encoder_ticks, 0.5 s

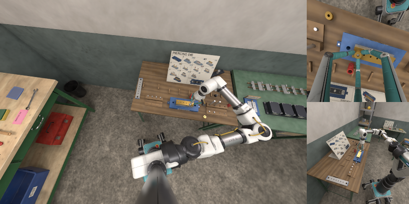R joints 80 97 -68 115 -87 93 146, 371 -451 70, 0 0 -100, 61 79 0, 21, tips 0 -17 199, 15 9 200, -14 9 199. Torso joints 259. Base. Camera 134 -25 938, 36 -9 -93, -26 -97 -1
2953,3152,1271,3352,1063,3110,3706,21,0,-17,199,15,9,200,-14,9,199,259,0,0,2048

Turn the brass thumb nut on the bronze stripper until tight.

2972,3149,1254,3351,1062,3114,3894,27,0,-21,200,18,11,200,-16,10,199,259,0,0,2048
